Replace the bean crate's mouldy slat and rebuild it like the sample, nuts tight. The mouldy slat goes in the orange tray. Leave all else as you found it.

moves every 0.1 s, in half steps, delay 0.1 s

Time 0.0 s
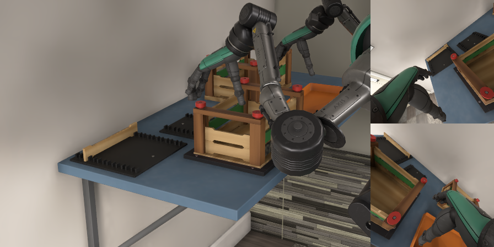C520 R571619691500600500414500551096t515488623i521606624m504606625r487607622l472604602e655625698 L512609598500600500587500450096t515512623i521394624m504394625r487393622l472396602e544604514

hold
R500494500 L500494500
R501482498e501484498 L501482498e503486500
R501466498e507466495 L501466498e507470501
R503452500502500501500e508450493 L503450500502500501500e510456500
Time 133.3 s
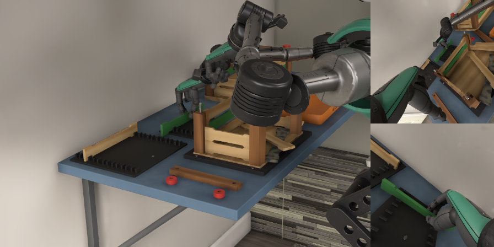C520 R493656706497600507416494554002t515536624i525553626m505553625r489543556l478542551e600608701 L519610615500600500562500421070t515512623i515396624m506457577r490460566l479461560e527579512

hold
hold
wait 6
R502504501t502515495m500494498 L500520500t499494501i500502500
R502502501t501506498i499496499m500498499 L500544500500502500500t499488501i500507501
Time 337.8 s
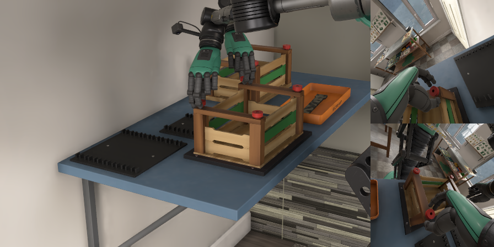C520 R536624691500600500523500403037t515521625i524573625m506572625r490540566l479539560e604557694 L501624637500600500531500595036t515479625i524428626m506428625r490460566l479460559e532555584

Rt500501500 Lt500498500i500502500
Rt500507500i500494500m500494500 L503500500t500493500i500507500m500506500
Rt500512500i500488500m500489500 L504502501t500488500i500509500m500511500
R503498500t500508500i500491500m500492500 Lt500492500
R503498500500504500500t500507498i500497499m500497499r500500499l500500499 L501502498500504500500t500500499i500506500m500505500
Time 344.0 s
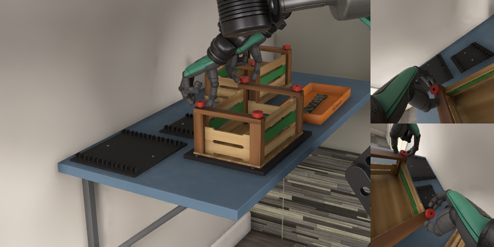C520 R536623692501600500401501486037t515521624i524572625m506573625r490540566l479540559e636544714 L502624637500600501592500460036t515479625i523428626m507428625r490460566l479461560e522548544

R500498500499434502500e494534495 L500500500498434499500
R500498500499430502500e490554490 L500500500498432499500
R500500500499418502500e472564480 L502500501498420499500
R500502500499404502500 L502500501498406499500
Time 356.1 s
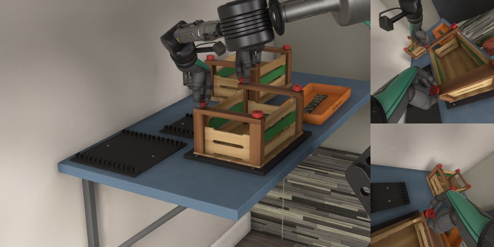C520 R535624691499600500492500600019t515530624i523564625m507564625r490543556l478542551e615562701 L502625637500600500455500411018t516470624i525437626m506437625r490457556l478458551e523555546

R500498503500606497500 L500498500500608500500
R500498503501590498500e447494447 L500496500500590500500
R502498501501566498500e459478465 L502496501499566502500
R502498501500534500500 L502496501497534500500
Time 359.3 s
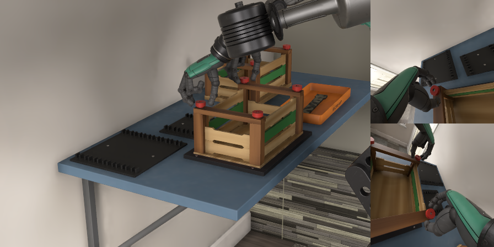C520 R536624692500600501408501462036t515521624i524572625m507572625r490540566l479539560e635547714 L502625637500600501599500485036t515479625i524428626m507428625r490460566l479461559e524559550

R503502500499408502500 L500500500498408499500
R500500500499396502500 L502498501498396499500
R500500500500390503500 L503502500498390499500e530524594
R498500499502388501500 L500502500498390499500
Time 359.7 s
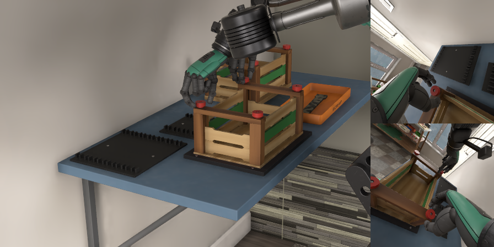C520 R536624692500600500448500414036t515521624i524572625m507572625r490540566l479539560e626557709 L502624638500600501588499547036t515479625i524428626m507428625r490460566l479461559e527564565

R498498499502388501500 L500500500498392499500e529492585
R498496499501418498500 L501498498498420499500e518476563
R500496500503460500500 L498496499500462500500
L501498498
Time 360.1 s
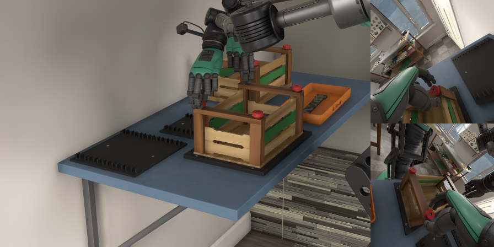C520 R536624691499600498519499402036t515521624i524572625m507572625r490540566l479539560e605558695 L502625638500600500534500594036t515479625i524428626m507428625r490460566l479461559e533563582

hold
hold
hold
R497502500t500502500i500499500m500497500 L497504500t500495500i500505500m500503500
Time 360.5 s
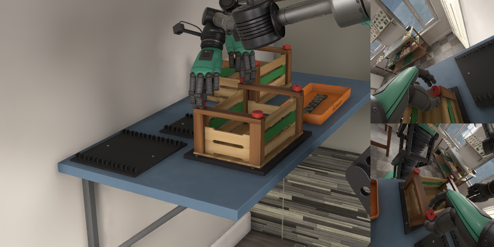C520 R536624691499600500523500403036t515521624i524572625m507572625r490540566l479539560e604557694 L502624637500600501530499595036t515479625i524428626m507428625r490460566l479461559e533563582

R497504500t500508500i500493500m500492500 L496506502t500490500i500511500m500509500
Rt500511500i500490500m500489500 Lt500497499i499502499m500501499
R502500501500504500500t500510500i500490500m500496500 L500500500500504500500t501489497i499506498m499505498r500500499l500500499
R502500501500528500500t500498500i500497500m500495500 L501500498500526500500t502482494i499508497m499507497r500500497l500500497
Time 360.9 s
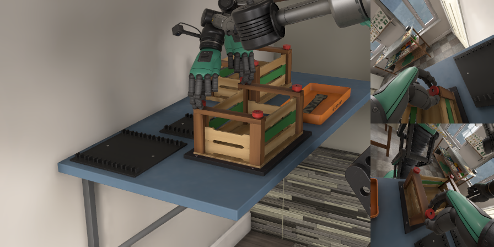C520 R536625692499600500523500403024t515527624i524567625m507565625r490540566l479539560e603558693 L501625638500600501530499595024t515473625i524435626m507434625r490460566l479461559e533563583

R500500500501556498500t500503499m500497499 L500500500500554500500t502476492i499512497m499511497
R502500501501584498500t502513496i499496498m499493497r500500498l500500498e585502566 L498498499499584502500r500500497e468482441
R502500501500604500500t503523493i498491497m499490496r500500497l501500497 L498498499500604503500r500500497l501499498
R502500501497612500500t503523492i498490497m499489495e609490562 L500498497502612501500l501499498
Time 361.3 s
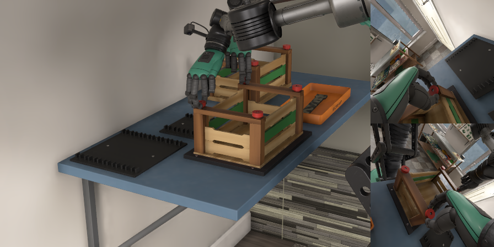C520 R535625692500600501488501401020t515528624i524564625m507563625r490540566l479539559e614558702 L502626638500600500562500578019t515470624i524436625m506436624r490460563l479460557e530562576

R501498498497612500500i498489497r500500497l501501497 L500498497500610500500r500500497l500499498
R501498498500600500500i499488497m500488496r500500497 L498498499500596500500r500500497l500500498e480472420
R500498497500584500500l500500498 L497498497502582501500
R500500497500576500500r500500497l500500498 L497498497502574501500r500499497l500500498
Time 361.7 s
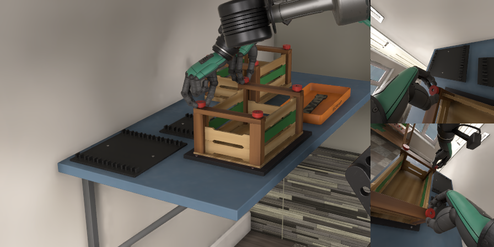C520 R535624692500600501422501438018t515530624i523565625m506563625r490540562l479540556e633555712 L502626638500600500599500513019t515470624i524436625m506436624r491460560l479459554e524556559

R500500497500572500500 L497498500500572500500e495478442
R501500496500572500500t503523492m499489495r500501497l500501498 L497498500500572500500
R501500496500572500500e507506501 L497498500502572501500r499499499l500499499
R500500497500580500500 L496498499502580501500
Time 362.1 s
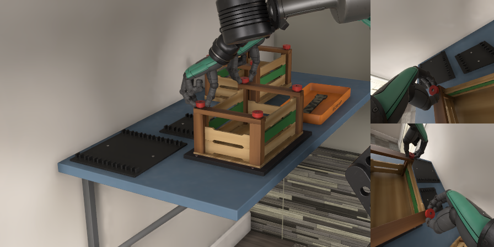C520 R535624692500600500401500485018t515530624i524563625m507562625r491540559l479540553e638550714 L502626638501600500592499461019t516470624i524436625m506436624r491459557l479459552e523552546

R500500497500590500500r499501498l500501498 L498500499500590500500e501472460
R498498499503590500500 L497500500501590498500i498511496r500498499
R497498497503580500500 L497500500501578498500e498468493
R497498497503570500500t504523492r500502499 L497498500501568498500
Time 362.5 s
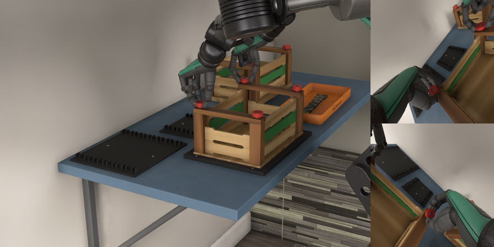C520 R536624692500600499410500544018t514530624i524563625m506562625r490541556l478541551e635555713 L502626637500600499553499415019t516470623i524436625m505436624r490458556l478458551e523547538

R497498500500564500500 L497498500500564500500
R497498500501564498500 L496498502502564501500
R498498499501566498500e447512473 L497498503503566500500e504546508
R496498499501568498500 L497498503503568500500e506562515
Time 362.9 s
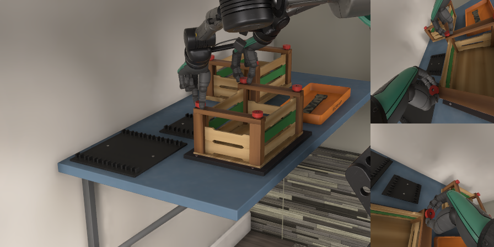C520 R536624692499600499441500581018t515529624i524563625m506562625r490543556l478542551e627559709 L502625637500600499509499400019t516470624i524436625m505437624r490457556l478458551e522545539

R496498499501576498500 L497498503501576498500
R497498500501590498500 L499498502500592500500
R496498502501604498500e431522439 L499498502502604501500
R496498502501612498500 L499498502502610501500
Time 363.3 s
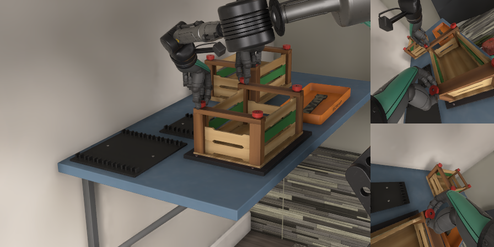C520 R536624691499600499493501600018t514529624i524563625m506562625r490543556l478542551e615563701 L502626637500600500455500411019t516470624i524436625m505437624r490457556l478458551e523556546

R496498502503608500500 L500498503500606500500
R499498502501590498500e446492446 L500498503498592499500
R499498502500566500500t506523492e458474466 L502496501498568499500
R497496503500536500500 L502496501497534500500t500480493
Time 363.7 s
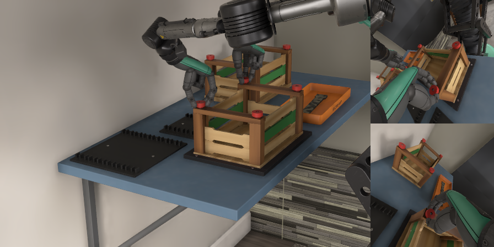C520 R536625691500600500556500583018t513530624i524563625m506562625r490543556l478542551e602565688 L501626637500600501410500457019t516470623i524436625m505436624r490457556l478458551e526558570

hold
L502496501497502500500
hold
hold
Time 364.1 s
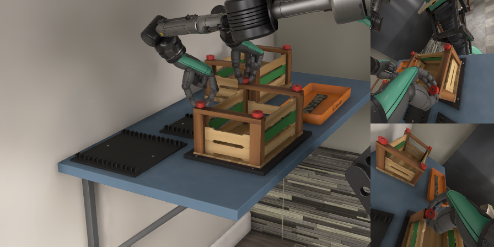C520 R536625691500600500573500568018t514530624i524563625m506562625r490543556l478542551e599563686 L501626637500600501402500478019t516470623i524436625m505436624r490457556l478458551e529557576

R499496502t504514496i499494498m500493497 Lt500487496i499507498m500505498
R500496500502498501500t501502500i500499500m500499500 L501496498500498500500t500498500i500501500m500501500
R500496500502488501500t500499500i500501500m500501500 L501496498500488500500t500501500i500499500m500499500
R499496502500472500500t500499500i500501500m500501500 L501496498500472500500t500501500i500498500m500498500
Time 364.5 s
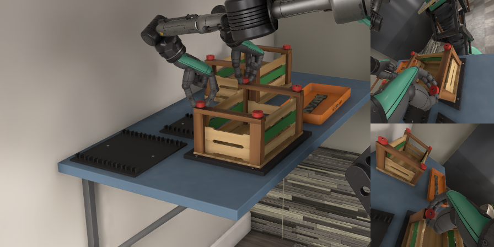C520 R536624691500600500573500569019t515529624i524564625m506563625r490543556l478542551e600563686 L501625637500600500402500478020t516471624i524435625m505436624r490457556l478458551e529557576

R499496502500438500500t500499500i500502500m500502500e527484540 L500498500500440500500t500501500i500498500m500498500
R500498500500406500500t500498500i500503500m500502500 L500500497500408500500t500501500i500497500m500497500
R503498500500390500500t500493500i500507500m500508500r500498502l500499502 L501500496500390500500t500506500i500495500m500495500r500502502l500501501e484498364
R504498498500390500500t500492500m500509499r500499504l500499503 L501498498500388500500m500495500r500501504l501503503
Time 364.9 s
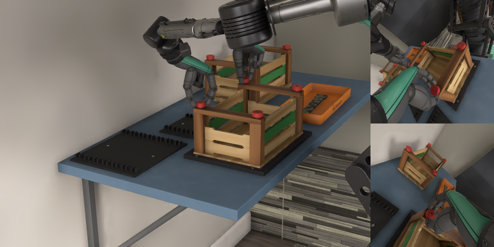C520 R535624692499600500538500592025t514526624i524566625m506566626r490543556l478542551e605561694 L501625638500600500419500442025t516473624i524433625m506434625r490457556l478458551e525558561

R503498500499400502500t501496500m500506500r500497505l501497504e564470557 L503500500501396498500r500502507l501502505
R501500498497410500500r500499506l501499505 L501500498503408500500m501498501
R500500500498418499500m500499500 L500500500502416501500i500499500r500500504l500500502e499464453
R500500500500426500500t500501500r500500504l500500503 L500500500500424500500r500500502l500500502
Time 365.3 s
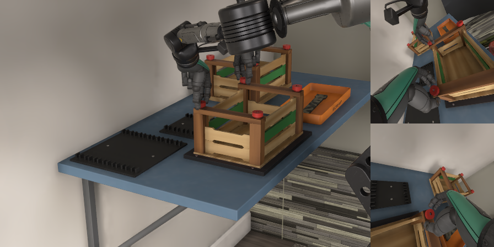C520 R536624691500600500466500594037t515520624i524572625m506573626r490540561l479539555e619555706 L501625637500600500480500402035t516478624i524429625m506429625r490459562l479461556e524555540

R500498500499430502500 L503500500501428498500r500500502
R500500500499432502500r500500502l500500502e551482523 L501500498501428498500l500500502e502500488
R502500501499428502500 L500498500500426500500r500500502l500500502
R499498502499422502500r500500501 L499500502500420500500r500501501
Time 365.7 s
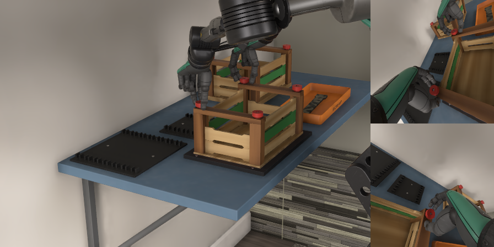C520 R536624691500600500427500568036t515521624i524572625m506572625r490540565l478539558e630552712 L502625637500600500526500403036t516479624i524428625m506428625r490459564l479461558e524550536

R500500500497422500500e533474514 L499498502502420501500r500501501
R500500503497428500500 L499498502502424501500
R499500504497432500500e506472505 L497500500500428500500
R499500502499434502500 L499500502498432499500
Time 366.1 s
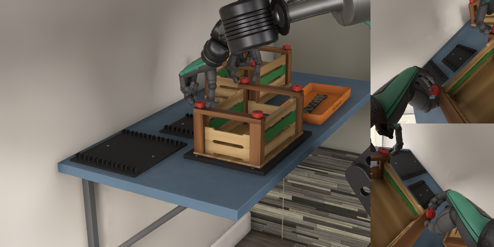C520 R536624691500600500401500514036t515521624i524572625m506572625r490540566l478539559e636547714 L502625637500600501577500436036t516479624i524428625m506428625r490460566l478461559e524555539

R497498503499434502500 L500502500498434499500e498514550
R499498502500436500500 L500500500498434499500
R499498502500434500500e495536493 L500500500497434500500
R498498499499428502500e487560487 L500500500498428499500
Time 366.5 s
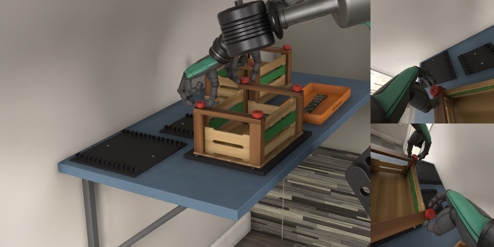C520 R536624692500600500406500467036t515521624i524572625m506572625r490540566l478539559e635546714 L502625638501600501598500480036t516479624i524428625m506428625r490460566l478461559e524558548

R500500500499414502500 L500500500498416499500
R501500498500400503500 L500502500498402499500
R500500500500392503500 L500502500498394499500e526522593
R498500499499388502500 L501500498498390499500
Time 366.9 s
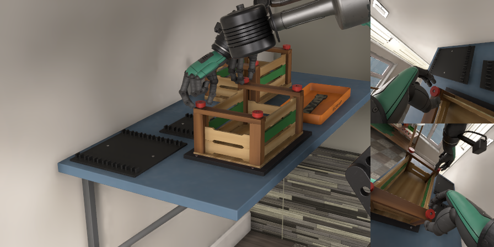C520 R536624692500600500441500420036t515521624i524572625m506572625r490540566l478539559e628556710 L501625638500600501592499538036t516479624i524428625m506428625r490460566l478461559e526563563

R498498499500388500500 L501498498498390499500e534510589
R498498499502400501500 L501500498500400497500t499500500e528490577
R500496500503438500500 L500498500500440500500
L500498500500478500500
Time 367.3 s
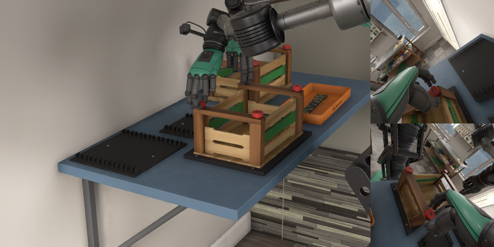C520 R536624691499600499514499401036t515521624i524572625m506572625r490540566l478539559e607558697 L501625637500600501539499592036t515479624i524428625m507428625r490460566l478461559e533564581

L503498500
hold
hold
Ri500499500 Lm500501500
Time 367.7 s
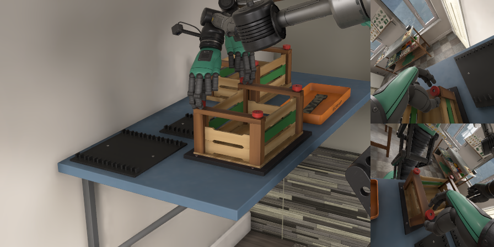C520 R536624691500600500523500403036t515521624i524572625m506572625r490540566l478539559e604557694 L502625638500600501530499596036t515479624i524428625m507428625r490460566l478461559e534564583

R497502500t500506500i500493500m500494500 L498504499t500495500i500505500m500507500
R497504500t500512500i500488500m500488500 L500506500t500489500i500511500m500511500
R500504500t500505499i499498499m500498499 Lt500489500i500511500m500505499
R502502501500504500500t501517495i498492497m500492497r500500498l500500498 L503500500500504500500t500498500i499504500m500506499
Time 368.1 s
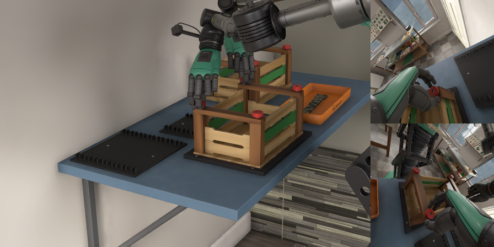C520 R535624692500600500523500403025t515526624i524566626m506567625r490540566l478539559e603557693 L501626637500600501530499595026t515475624i524432625m507434626r490460566l478461559e534564583

R502500501500520500500t503528489i497486495m499489494r500500497 L501500498500520500500m500502499e490492487
R500500500500540500500t505535485i498481494m499484493l501500497 L501500498500540500500t501486496i498506498m499509497r500500499l501500499
R501498498500560500500t505533486r500500497 L500500500500560500500t502472490i498513496m499513495r500500497l501500497
R501498498500572500500t504526490i498485495m500489496r500500497l501501498 L500500500499574502500
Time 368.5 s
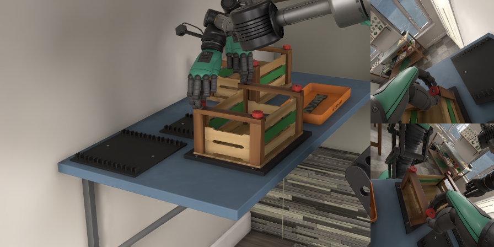C520 R535625692500600500509500400018t514531623i524565625m506563624r490540563l478539557e607558697 L501626638500600501543499590021t515473624i523437625m506437625r490460566l479461559e532563580

R501500498500580500500t505524491i497487496m500491497l501501498e584500555 L500498500500580503500r500500497
R501500498500582500500t507528488i497485495m500489495r500500497l500500498 L500500497502580501500r500500497l501500498e473478435
R501498498500582500500t506527489i497486495m499489495l500500498 L500500497500580500500t502471489i498514495m500514494l501499498
R500500497500582500500t506528488i497485495r500501497l500500498 L500500497500580500500t503467486i498516494m499516493r500500497l500499498
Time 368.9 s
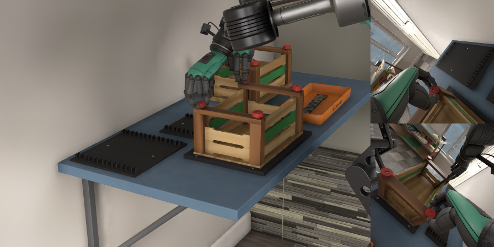C520 R535625692500600501462501408018t513531624i524564625m506563624r490540561l479540555e624558708 L502626638500600500580500559019t516471624i523438625m506437625r490460563l479461556e527560568

R500500497500582500500t506531486i497483494m499487494l500501498 L498500499500582500500t503464484i497518493m499517492r500500497l500500498
R500500497500580500500t506533485i498482493m500487494l500501498e542470521 L498500499500580500500l500500498e488476429
R498500499500576500500r499501498 L498500499500576500500r500499498l500499498
R500500497500574500500l500501499 L497500497502572501500i498518493l500499498
